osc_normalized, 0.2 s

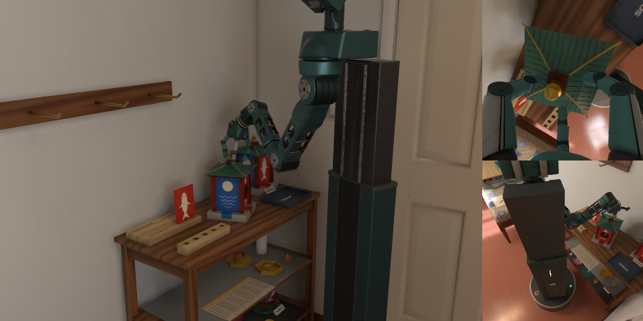R 105 -519 253, 9 -17 -98, -43 88 -19, 74, tips 0 -45 153, 40 23 153, -39 23 153. Base. Camera 1048 1234 782, -47 -84 -26, -87 49 -1

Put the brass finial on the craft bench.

[0.025, -0.036, 0.022, 0.084, 0.034, -0.072, 0.27, 0.000, 0.050, 0.000, -0.045, -0.022, 0.000, 0.044, -0.024, 0.000, 0.000, 0.000, 0.000]
